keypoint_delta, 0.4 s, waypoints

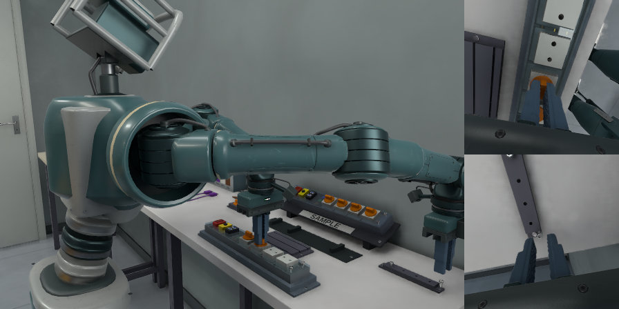R 448 383 720, 0 100 0, 82 0 57, 17. L 67 370 845, 0 100 1, -82 1 -58, 7. Base. Camera 1288, 0 18 98, 100 1 0

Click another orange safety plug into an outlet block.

R498529497501499501501499501 L500501500506500504495500496 B500500500
